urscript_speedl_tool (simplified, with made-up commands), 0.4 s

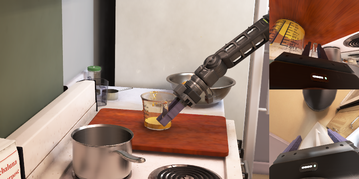R 736 414 2153, 0 100 0, -76 0 -65, 110. L 106 489 1462, -69 70 -22, 23 -7 -97, 27. Camera 1481, 1 25 97, 100 -2 0

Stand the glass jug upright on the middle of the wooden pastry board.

right: speedl(in_tool([0.000, 0.000, 0.000, 0.00, 0.00, 0.00]), a=5)
right: rq_move(0)
left: speedl(in_tool([-0.001, -0.002, -0.006, 0.00, 0.00, 0.00]), a=5)
left: rq_move(190)
